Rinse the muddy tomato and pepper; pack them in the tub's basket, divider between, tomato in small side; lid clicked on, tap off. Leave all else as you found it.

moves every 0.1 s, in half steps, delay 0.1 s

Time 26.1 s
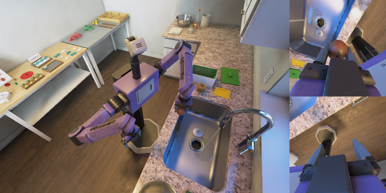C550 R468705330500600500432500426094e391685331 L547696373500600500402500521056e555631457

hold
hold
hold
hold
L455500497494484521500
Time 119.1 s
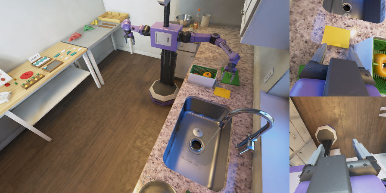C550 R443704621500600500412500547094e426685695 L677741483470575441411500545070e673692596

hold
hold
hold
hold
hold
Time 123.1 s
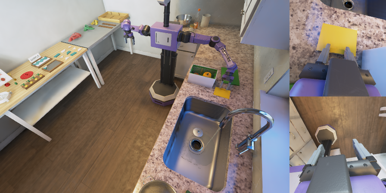C550 R443704621500600500412500547094e426685695 L674758473470575442411500546049e669694583

hold
hold
hold
hold
hold
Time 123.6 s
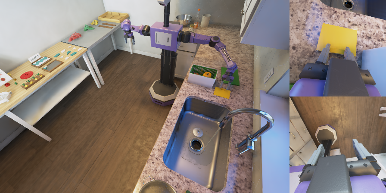C550 R443704621500600500412500547094e426685695 L674758473470575442411500546049e669694583

hold
hold
hold
hold
hold
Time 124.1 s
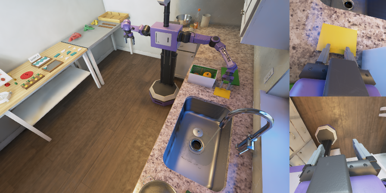C550 R443704621500600500412500547094e426685695 L674758473470575442411500546049e669694583

hold
hold
hold
hold
hold
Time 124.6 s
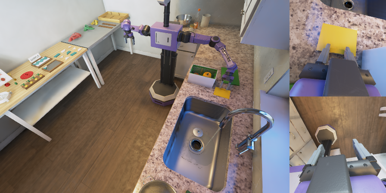C550 R443704621500600500412500547094e426685695 L674758473470575442411500546049e669694583

hold
hold
hold
hold
hold
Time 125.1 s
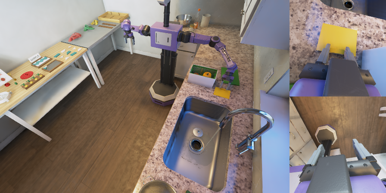C550 R443704621500600500412500547094e426685695 L674758473470575442411500546049e669694583

hold
hold
hold
L500458500
L498418499501502498500
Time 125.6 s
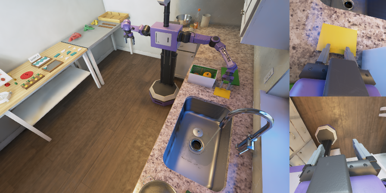C550 R443704621500600500412500547094e426685695 L674758473470575442411500546049e669694583

L495388495498508491500
L487388486492516481500
L472404472488530468500
L461422461483544454500
L446432455481552445500
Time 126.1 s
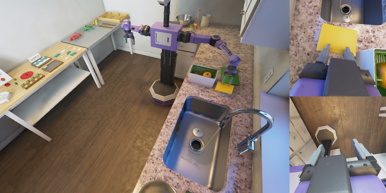C550 R443704622500600500412500547094e426685695 L672738471473577442417512555049e670693585

L434434458480556441500
L424434468480558441500
L415432476481558439500
L408432482483558440500
L402434489485558440500
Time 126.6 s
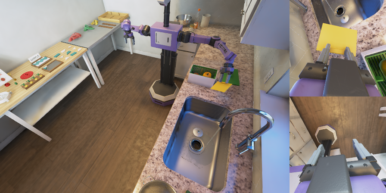C550 R443704621500600500412500547094e426685695 L657724463482579441459548577049e668691579

L394434495487558441500
L390436500489558439500
L384438507491558440500
L383438513493558440500
L379442520493560440500
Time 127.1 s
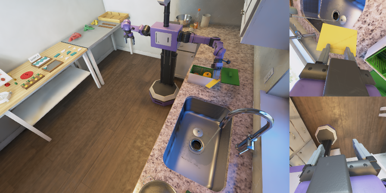C550 R443704621500600500412500547094e426685695 L635711463492580440518560578049e665689573

L378444524495560439500
L378448530497560439500
L377450534497558439500
L380454541499558440500
L381458545502558438500
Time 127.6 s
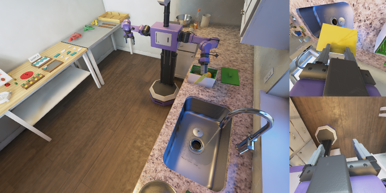C550 R443704621500600500412500547094e426685695 L610700468501580439572542556049e658686564

L386464549504558439500e449480449
L389468554504558439500
L394474557506558439500
L397480562508558438500
L406486566510558438500
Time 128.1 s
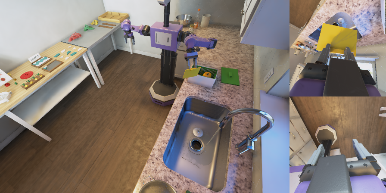C550 R443704621500600500412500547094e426685695 L586692479511578439598501519049e648681554

L413492570512558439500
L424498571512558439500
L437502566513554441500e452478477
L456506549509538459500
L476504529506520479500
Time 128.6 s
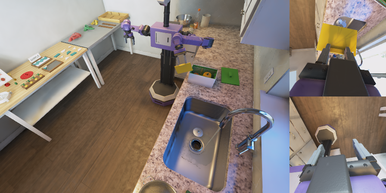C550 R443705621500600500412500547094e426685695 L569691493520577439588459478049e636675547

hold
L497500503
L499500502
L499500502500500500500
hold
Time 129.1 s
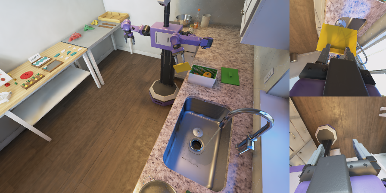C550 R443704621500600500412500547094e426686695 L567692495521576439585455472049e634674546

L500500500
hold
B500500507
B500500519
L502500501 B500500536
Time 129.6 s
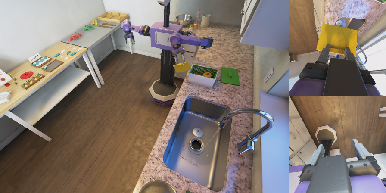C550 R443705620500600500411500546094e425686695 L569692496522576439585454473049e634674546

R503500497 L504500499 B500500550
L506500500 B500500561
L506500500 B500500569
B500500575
R500498500 B500500578
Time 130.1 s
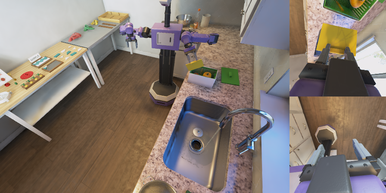C550 R453705598500600500404500527094e420685671 L600692501534576445589454491049e652674563

B500500576
B500500571
B500500563
B500500552
B500500539
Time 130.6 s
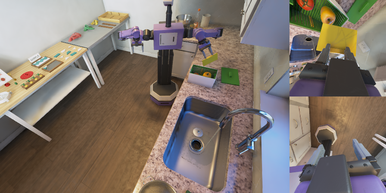C550 R470704574500600500400500502094e420685635 L637692518546577455588455513049e673674591

R497502503 L496498501 B500500524
hold
R495500503 L494498498
hold
hold
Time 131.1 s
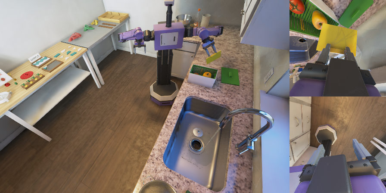C550 R474704570500600500400500496094e422685625 L645692523549576458587454518049e677674600

hold
R502500501
hold
hold
hold
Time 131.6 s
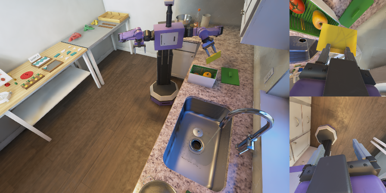C550 R474704570500600500400500497094e422686625 L644692522549576458587454518049e677674600

hold
hold
hold
hold
hold
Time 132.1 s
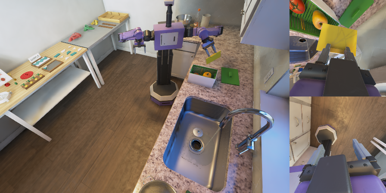C550 R474704570500600500400500497094e422686625 L644692522549576458587454518049e677674600

hold
hold
hold
hold
hold
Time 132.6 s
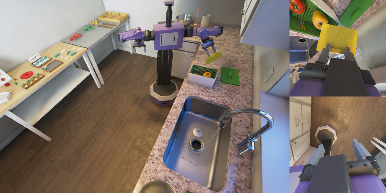C550 R474704570500600500400500497094e422686625 L644692522549576458587454518049e677674600

hold
hold
hold
hold
hold
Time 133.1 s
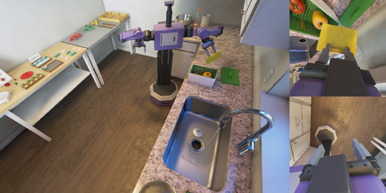C550 R474704570500600500400500497094e422686625 L644692522549576458587454518049e677674600

hold
hold
hold
hold
hold
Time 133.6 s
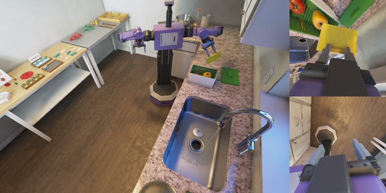C550 R474704570500600500400500497094e422686625 L644692522549576458587454518049e677674600

hold
hold
hold
hold
hold
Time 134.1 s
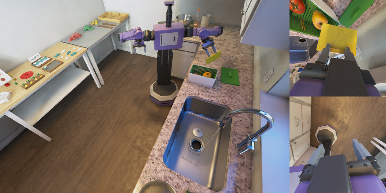C550 R474704570500600500400500497094e422686625 L644692522549576458587454518049e677674600

hold
hold
hold
hold
hold
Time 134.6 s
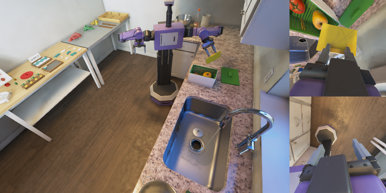C550 R474704570500600500400500497094e422686625 L644692522549576458587454518049e677674600

hold
hold
hold
hold
hold
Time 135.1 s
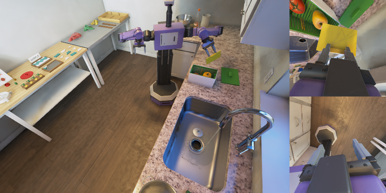C550 R474704570500600500400500497094e422686625 L644692522549576458587454518049e677674600

hold
hold
hold
hold
hold
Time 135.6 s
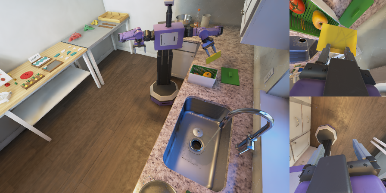C550 R474704570500600500400500497094e422686625 L644692522549576458587454518049e677674600

hold
hold
hold
hold
hold
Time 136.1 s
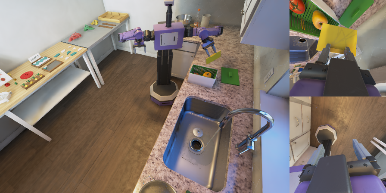C550 R474704570500600500400500497094e422686625 L644692522549576458587454518049e677674600

hold
hold
hold
hold
hold
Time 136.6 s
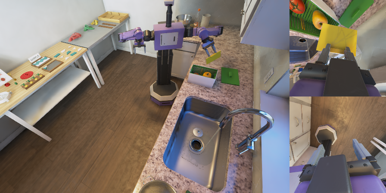C550 R474704570500600500400500497094e422686625 L644692522549576458587454518049e677674600

hold
hold
hold
hold
hold
